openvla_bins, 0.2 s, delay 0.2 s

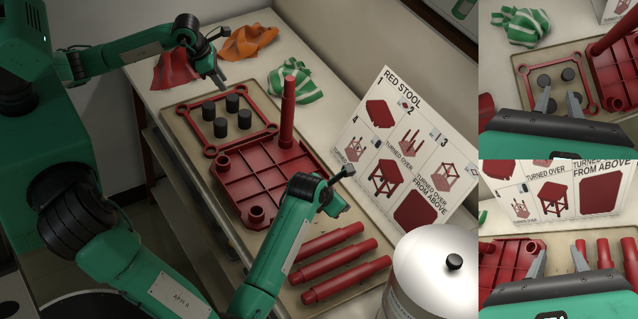R 249 101 1642, 46 16 87, 61 66 -44, 49. L -49 -225 1907, 46 60 65, 4 72 -69, 32. Base. Camera 1378, 0 -69 -73

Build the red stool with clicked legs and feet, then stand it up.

132 144 128 108 125 145 106 128 128 128 128 128 128 75 128 128 128
